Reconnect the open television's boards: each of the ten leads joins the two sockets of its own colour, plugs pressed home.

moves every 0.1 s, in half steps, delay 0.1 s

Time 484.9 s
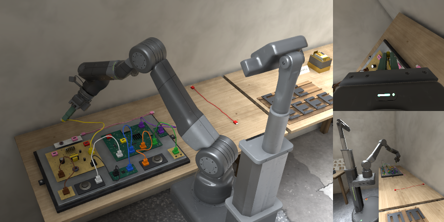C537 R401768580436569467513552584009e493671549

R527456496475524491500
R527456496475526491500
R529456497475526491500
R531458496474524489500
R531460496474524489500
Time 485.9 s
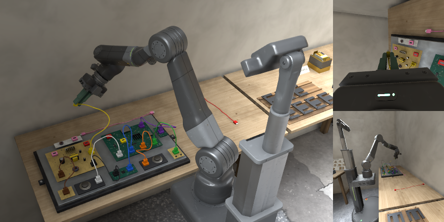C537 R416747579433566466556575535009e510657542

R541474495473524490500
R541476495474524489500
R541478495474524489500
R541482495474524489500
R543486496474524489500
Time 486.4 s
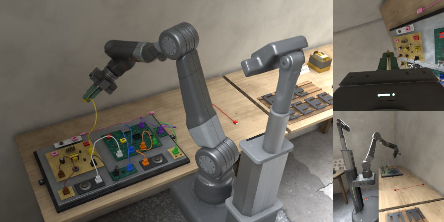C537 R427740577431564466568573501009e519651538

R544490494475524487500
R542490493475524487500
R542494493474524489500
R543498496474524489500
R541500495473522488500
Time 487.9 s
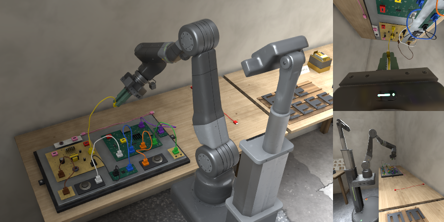C537 R458745574432564464556514419009e534645533

R520546497479514489500
R513570498485510494500
R507592499492504498500
R504600500
R503598499
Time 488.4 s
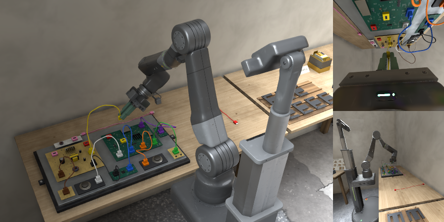C537 R461763574433563461549499413009e528650544

R501582498
R501562498503500499500
R501540498
R502524496
R501510498
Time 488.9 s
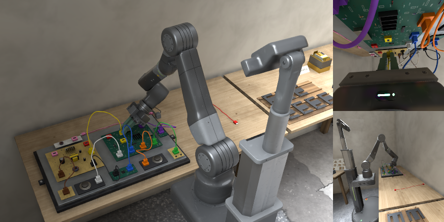C537 R461781574433564462549499413009e520660557

R501502498
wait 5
R501498498
hold
hold
R507510499
R512522499501500498500
R510526498
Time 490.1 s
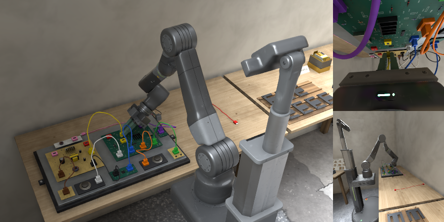C537 R462784574433564462549499413009e519661558

R505524498
R503522499
R501518498
R501518498
R501524498
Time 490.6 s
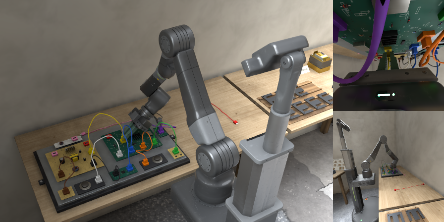C537 R463789574433563462549500413009e517664563

R501520498
hold
hold
R501506498
R501498498
hold
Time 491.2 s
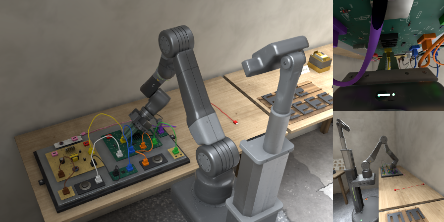C537 R463789574433563462549499413009e517665563

hold
R501496498500500500521
hold
hold
hold
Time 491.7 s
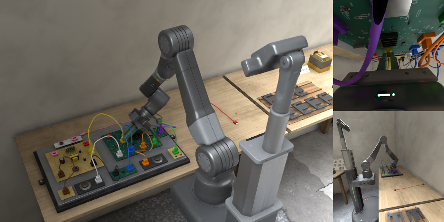C537 R463789574434564462549499413021e517665563

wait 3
R501498498
hold
hold
R501494498501500498500
R503476499502500492500
R504456500505498487500
R503446499510496478500
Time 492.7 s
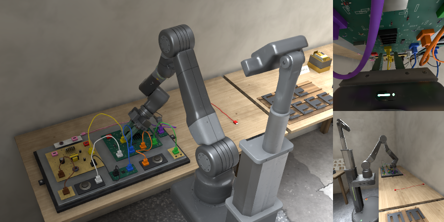C537 R463787574435566462549498413030e518662560

R503444499513496471500
R501442498519498469500
R500436500520500470500
R500420500518502475500
R500406500516504483500
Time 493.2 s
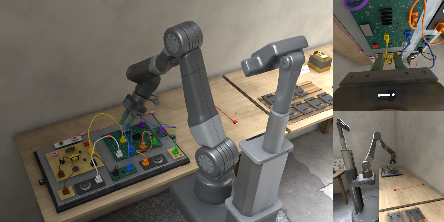C537 R464771574455585471551497414030e523650539

R505398503511500492500
R510398510510496503500
R520414526516492513500
R531434544523488517500
R543454564529486518500
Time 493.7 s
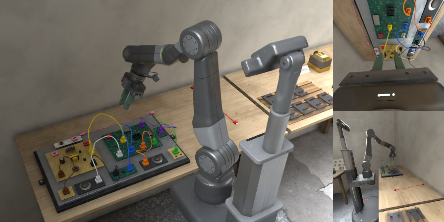C537 R466745577458589482552507415030e536643524

R553468576532486517500
R560478584532488512500
R562484588534488509500
R561490589535486507500
R561496589534486504500
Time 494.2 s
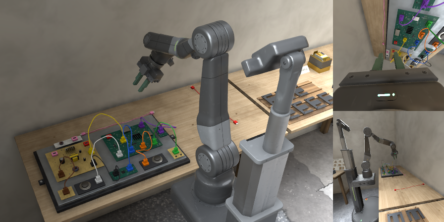C537 R480737598447585502559538429030e544641522

R562500592534486500500
R563504590536486496500
R561506589536484496500
R560508587535484494500
R561512589534484491500
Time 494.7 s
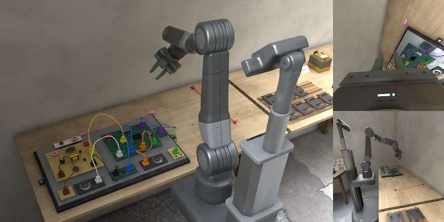C537 R497737623445581521567558454030e546643531

R560516587533484488500
R560522584532482487500
R558526583531482485500
R556532582529482484500
R555536579529482484500
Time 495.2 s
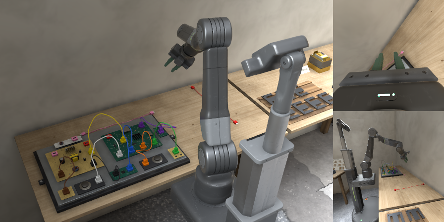C537 R513742647449578536579560484030e547648546

R554542577528480481500
R552546573526480480500
R548550571526480480500
R547554568525480479500
R546560563523480478500
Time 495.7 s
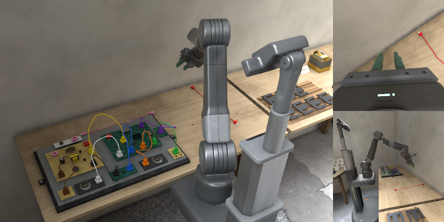C537 R527755669454575546588545514030e550657564

R543562559524478476500
R540566557524478476500
R537570554521478477500
R535574548519478476500
R531576544518478475500
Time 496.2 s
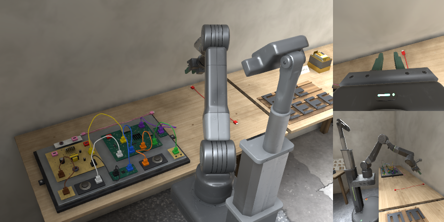C537 R539773686459574553589521540030e553671582

R523576533516480479500
R517572523511486483500
R511556513506492492500
R504538505502496496500
R502518501
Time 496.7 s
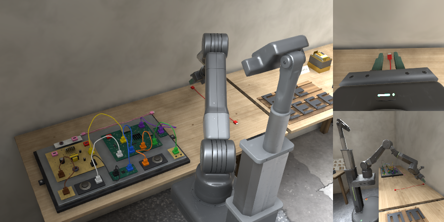C537 R545793695463574556583501555030e556686594

R499504497
hold
hold
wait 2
R497498496
hold
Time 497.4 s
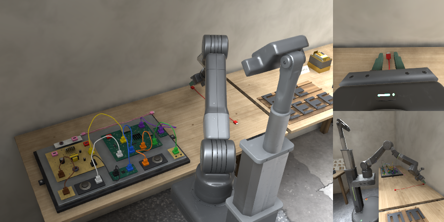C537 R545795695463575555583500556030e556687595

hold
hold
R498510499
R496522498502500501500
R498526499
R501522498
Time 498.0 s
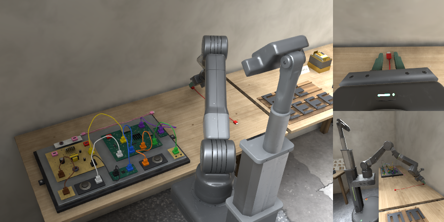C537 R545798695463574556583500556030e556689596

R499512497
hold
hold
R501496498500502500470
hold
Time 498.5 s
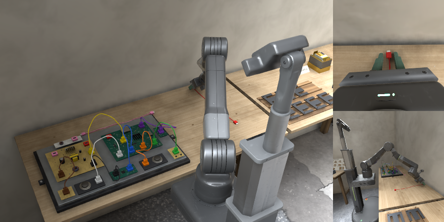C537 R545801695463574556583500556030e556691597

R498498499
hold
hold
hold
hold
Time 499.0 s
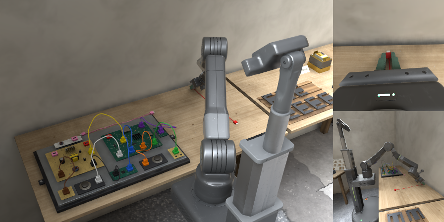C537 R545801696463574556584500555015e556691597

hold
R499480497501498498500
R498458495504496497500
R493432492506488494500
R488418489508480489500
R481406485512474486500
R475400480513472484500
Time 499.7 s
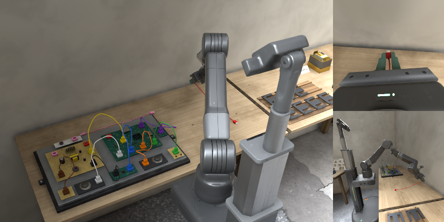C537 R544789694462574556578494562015e555683592

R469400477514470482500
R466404475514468482500
R463410471514468482500
R461414468514468482500
R457418466514468482500
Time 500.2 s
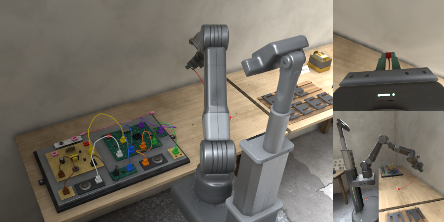C537 R535763689458573554555473579015e552668579

R451420465513470484500
R448426461511470483500
R447432458511468483500
R444438456513466484500
R439442456513466484500
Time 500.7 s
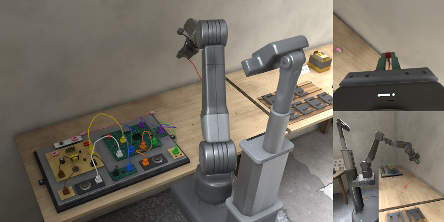C537 R522742679455574550524457587015e547658565

R439446454511468483500
R439452454510468485500
R438458451510466485500
R436464450510466485500
R434468449508466484500
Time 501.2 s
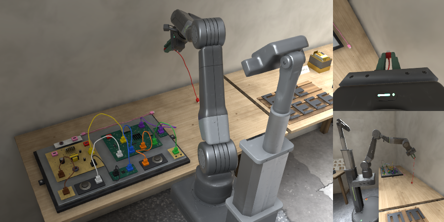C537 R506729667451576543489446584015e543652554

R433470451508466486500
R433474451508466486500
R432476448509466487500
R432480448509466487500
R434482449509466487500
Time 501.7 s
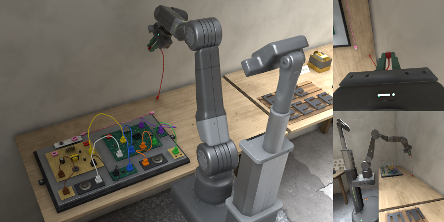C537 R487721653450580533456444570015e538649546

R434484449509466487500
R434486449509466487500
R434488449509466487500
R434490449508464486500
R434492449508464486500
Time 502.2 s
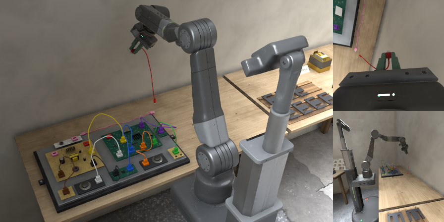C537 R469718640451584524430446546015e533648541

R432492450508466489500
R432492448510466490500
R435494447510466490500
R434496449508464489500
R432498448508464489500
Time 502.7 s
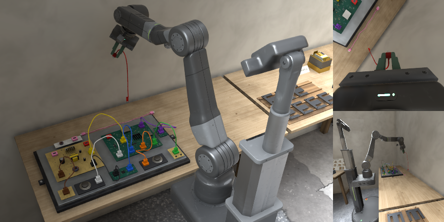C537 R450716626455588516413453516015e526649539

R432498450510466490500
R432496448510466490500
R433498446510464490500
R431500447510464490500
R431500447512466490500
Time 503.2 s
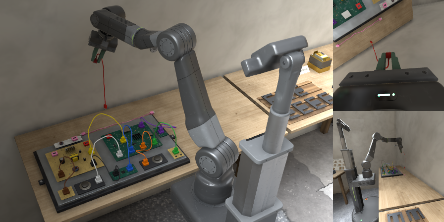C537 R431716612461592510409463481015e516652537

R429502446512466490500
R430502444512466490500
R428504444511466492500
R428504444511464492500
R428506444512464490500
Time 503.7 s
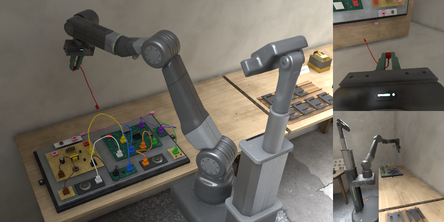C537 R411717597467594509417476449015e503658534

R426508443514466491500
R426512440513466493500
R426516438513466493500
R428522439514468491500
R435536438515474490500
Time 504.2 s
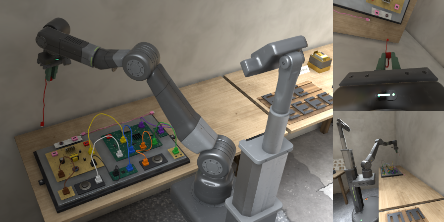C537 R390720581472596510438490422015e487668530

R451548442516482488500
R481548456518502492500
R511542472521520495500
R532534483524528497500
R542528489525528500500
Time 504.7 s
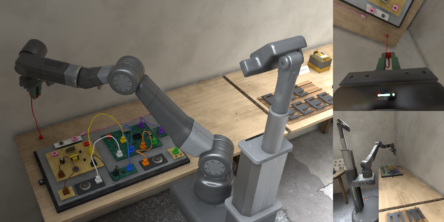C537 R380732568481595524443509419015e478674521

R549524492526528502500
R556520496528526506500
R563518497528522511500
R569516498529518513500
R577516500529516518500
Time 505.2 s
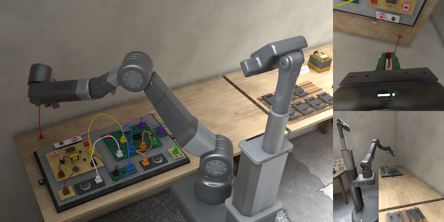C537 R393739566486585551424524440015e487665513

R583520501526512523500
R588530501521508529500
R588542501512504533500
R574564501499500531500
R557584499492500528500
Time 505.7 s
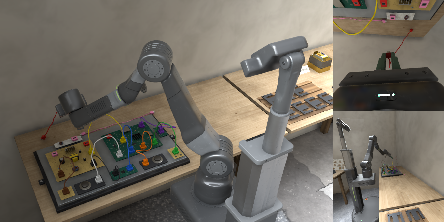C537 R415747567474567569414515452015e502654511

R537600499493500517500
R521604500
R509594500497500501500
R504578500
R504558500496500503500
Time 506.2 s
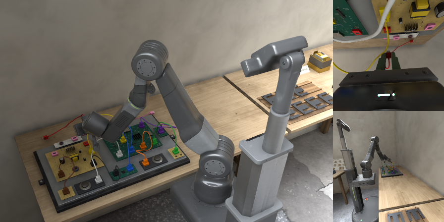C537 R424772567465566566413502451015e495659519

R504540500
R503520499
hold
hold
hold
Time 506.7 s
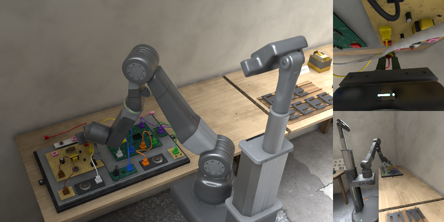C537 R424782566464567565413501451015e489664522

hold
R502498501
R505498503
hold
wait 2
R500510500
